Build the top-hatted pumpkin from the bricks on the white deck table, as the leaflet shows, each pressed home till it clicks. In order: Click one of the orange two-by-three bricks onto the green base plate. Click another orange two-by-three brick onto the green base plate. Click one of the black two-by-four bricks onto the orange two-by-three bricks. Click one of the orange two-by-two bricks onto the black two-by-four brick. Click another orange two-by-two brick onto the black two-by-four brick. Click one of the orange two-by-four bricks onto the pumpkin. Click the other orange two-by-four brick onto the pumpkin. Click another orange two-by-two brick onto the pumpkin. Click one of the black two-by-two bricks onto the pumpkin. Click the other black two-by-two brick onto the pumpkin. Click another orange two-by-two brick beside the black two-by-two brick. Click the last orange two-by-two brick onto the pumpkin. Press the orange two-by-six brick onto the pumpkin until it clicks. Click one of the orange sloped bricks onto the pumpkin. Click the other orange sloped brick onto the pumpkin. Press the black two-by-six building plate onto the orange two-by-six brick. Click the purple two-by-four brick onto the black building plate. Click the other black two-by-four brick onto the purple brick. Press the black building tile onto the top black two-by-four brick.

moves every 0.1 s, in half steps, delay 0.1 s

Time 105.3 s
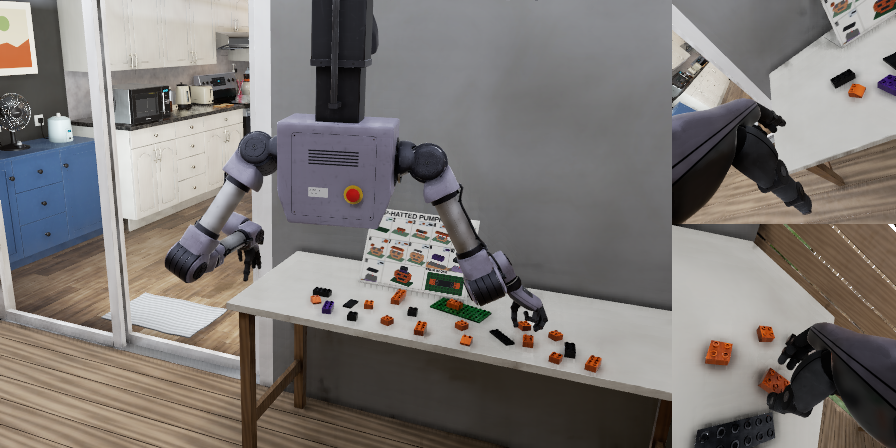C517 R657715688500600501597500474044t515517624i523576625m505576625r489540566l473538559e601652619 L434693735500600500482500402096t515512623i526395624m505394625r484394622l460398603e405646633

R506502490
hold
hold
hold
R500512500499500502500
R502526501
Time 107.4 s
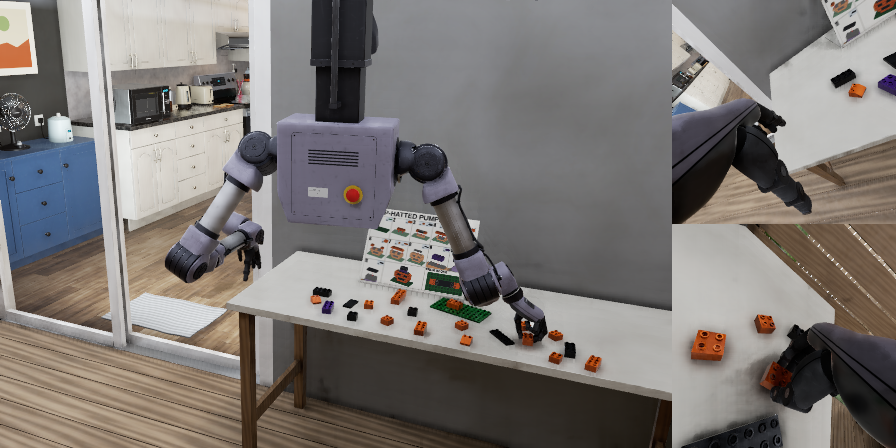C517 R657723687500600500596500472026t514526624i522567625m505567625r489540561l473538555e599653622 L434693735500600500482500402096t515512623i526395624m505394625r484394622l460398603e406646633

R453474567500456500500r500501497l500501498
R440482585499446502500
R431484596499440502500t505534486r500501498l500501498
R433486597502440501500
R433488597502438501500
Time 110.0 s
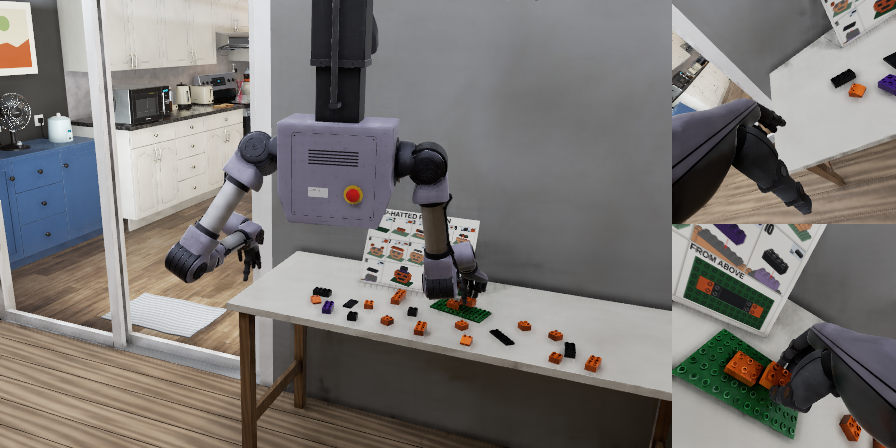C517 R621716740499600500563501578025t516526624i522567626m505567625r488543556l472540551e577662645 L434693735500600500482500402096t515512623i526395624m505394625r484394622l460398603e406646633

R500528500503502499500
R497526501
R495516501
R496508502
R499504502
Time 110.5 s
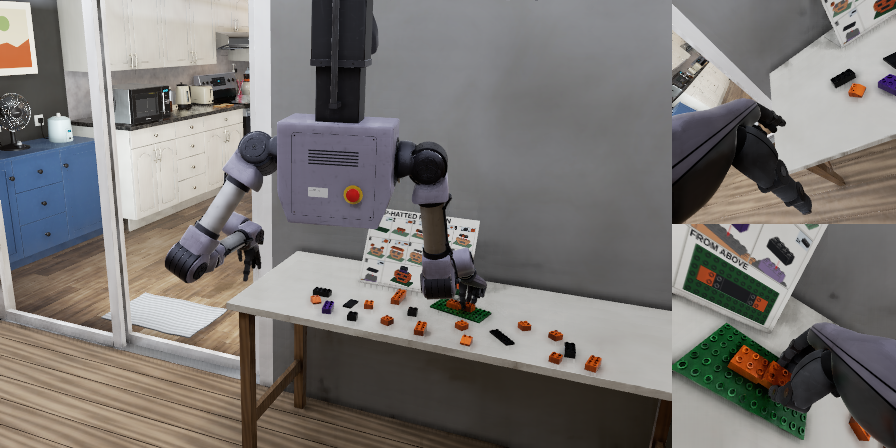C517 R620721741499600501563500577025t517526624i522567626m505566625r488543556l472540551e576662646 L434693735500600500482500402096t515512623i526395624m505394625r484394622l460398603e406646633

R500506500
R501510498t503534486m500485493
R499514497
R497520493497500501500
R496526491
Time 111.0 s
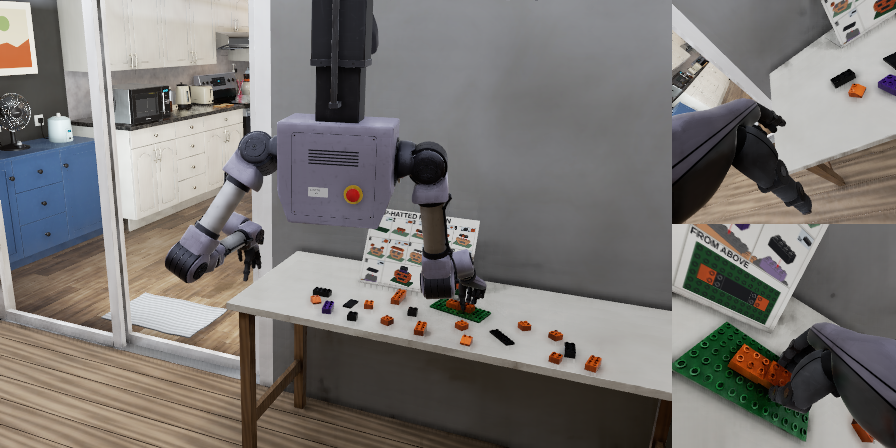C517 R620722741500600502563499577025t516526624i522566625m505566624r488543556l472540551e576662646 L434693735500600500482500402096t515512623i526395624m505394625r484394622l460398603e406646633

R496530488
R494530487496502502500
hold
hold
hold
R496514491497500501500
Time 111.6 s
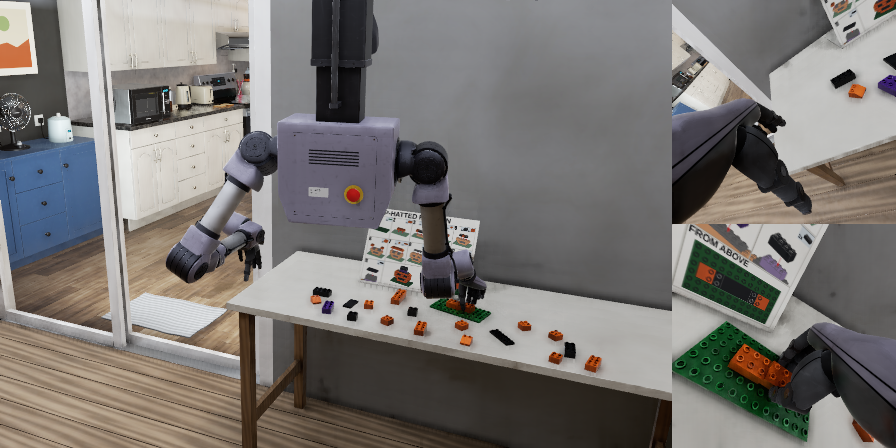C517 R620723741499600501564499577025t516525624i522566625m505565623r488543556l472540551e576662646 L434693735500600500482500402096t515512623i526395624m505394625r484394622l460398603e406646633

R498502496498500499500
R499496497
R501492498500500500500
R503492499
R503494499
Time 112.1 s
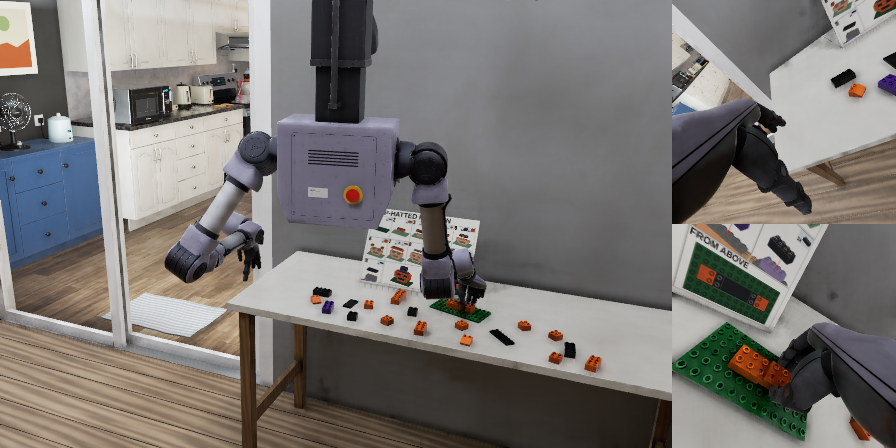C517 R620721741499600501564499577025t516526624i522566625m505566624r488543556l472540551e576662646 L434693735500600500482500402096t515512623i526395624m505394625r484394622l460398603e406646633

hold
hold
hold
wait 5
R499500502502496501500
R496502502503492502500
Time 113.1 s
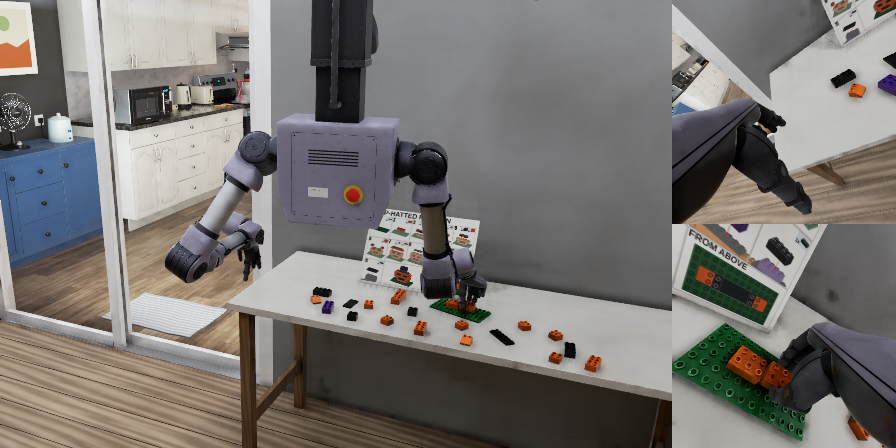C517 R620721741499600501563499577025t516526624i522566625m505566624r488543556l472540551e576662646 L434693735500600500482500402096t515512623i526395624m505394625r484394622l460398603e406646633

R497504501
R500506500
R500508500499500502500
R498508499
R498514496
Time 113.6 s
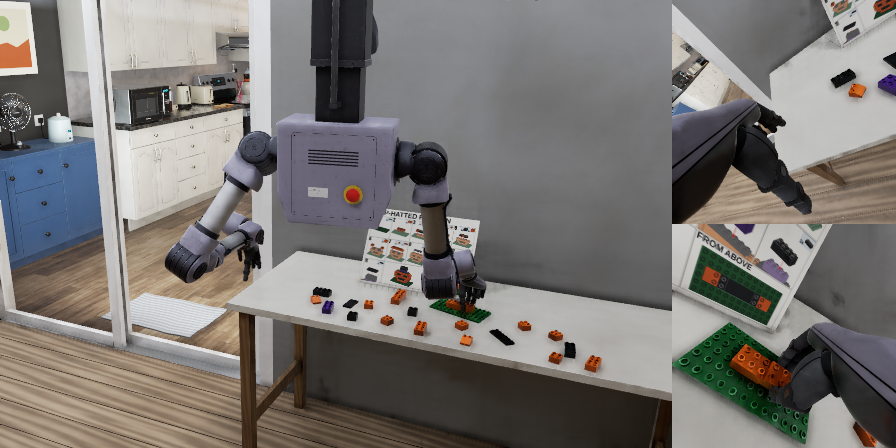C517 R620722741498600502561500579025t516526624i522566625m505566624r488543556l472540551e577662645 L434693735500600500482500402096t515512623i526395624m505394625r484394622l460398603e406646633

R497518493497500501500
R496522491
R494528490
hold
hold
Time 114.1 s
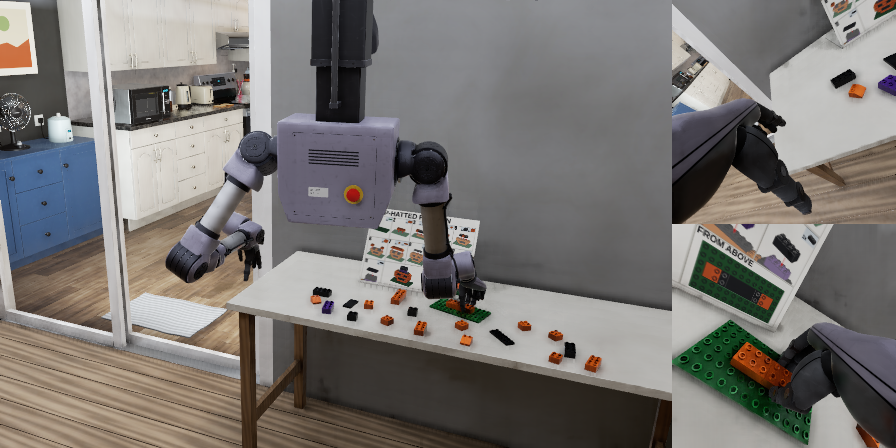C517 R620724741498600502561499580025t516526624i522566625m505566624r488543556l472540551e576662646 L434693735500600500482500402096t515512623i526395624m505394625r484394622l460398603e406646633

hold
R497510493t501518495i499491498m500493498
R498500499500500500500t501500500i500499500m500499500
R499500502t500499500i500501500m500500499
Rm500500499
Rt500500499i500501500m500501500
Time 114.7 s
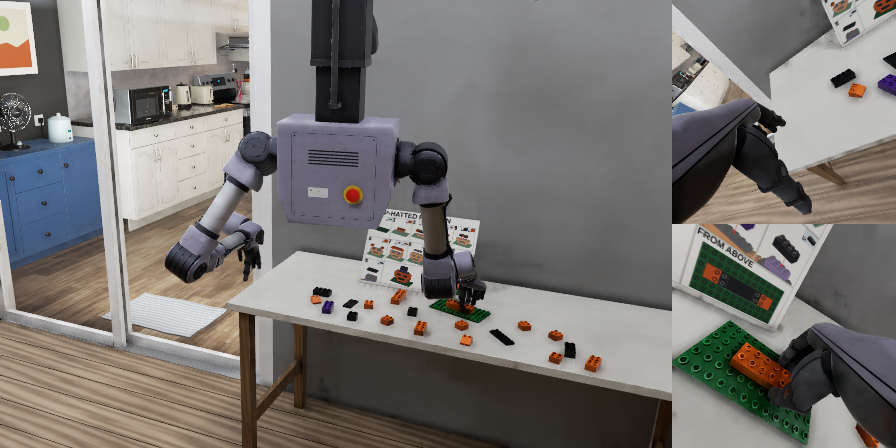C517 R620723741498600502561500580029t516523624i522567626m505567624r488543556l472540551e577662646 L434693735500600500482500402096t515512623i526395624m505394625r484394622l460398603e406646633

R500500500i500501500
Rt500496500i501505500m500505501
Rt499492501i501508500m500510501r500498504l500499504
Rt499494501r500499505
Rm500505501r500499505l500499504
Rt500501500m500500501r500499505l500499504
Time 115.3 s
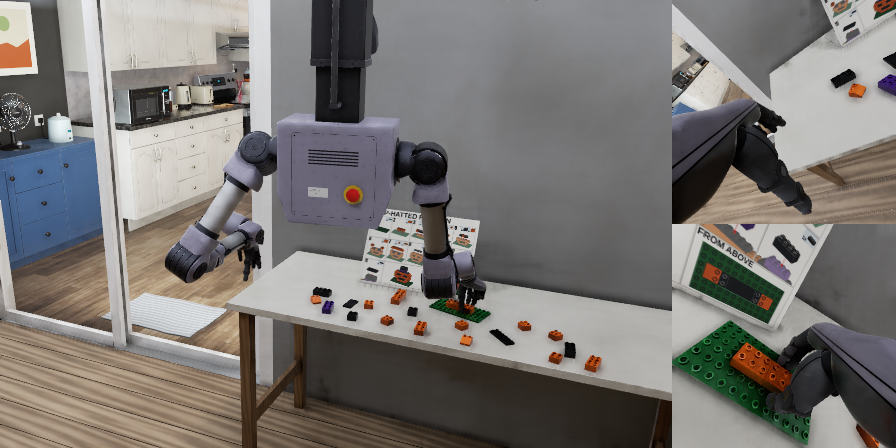C517 R620723741498600502561500580045t515516624i523576626m505577625r488542560l472539554e577662646 L434693735500600500482500402096t515512623i526395624m505394625r484394622l460398603e406646633

Rm500499500r500499504l500499504
Rr500499504l500499504
Rl500499502
Rl500499501
hold
R500498500
R500488500
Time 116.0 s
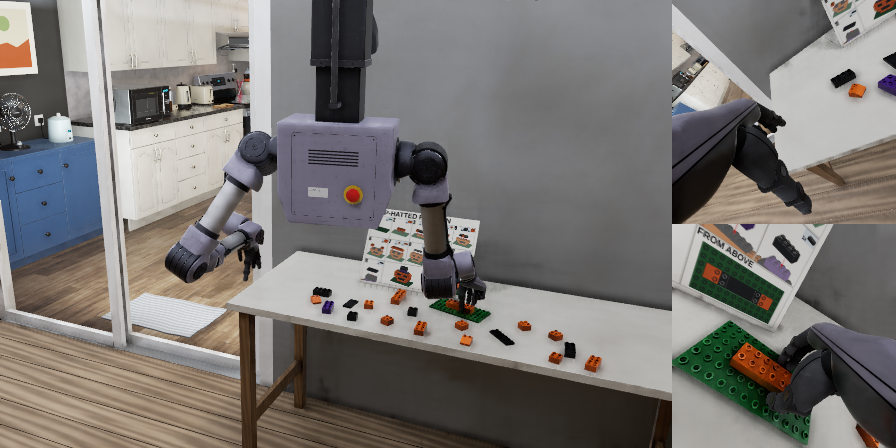C517 R620723741498600502561500580044t515517624i523576626m505576625r489541566l473537559e577662646 L434693735500600500482500402096t515512623i526395624m505394625r484394622l460398603e406646633

R504476498500502500500
R515468486500510500500
R529466471500518500500
R551472449500528500500
R570484430499536502500
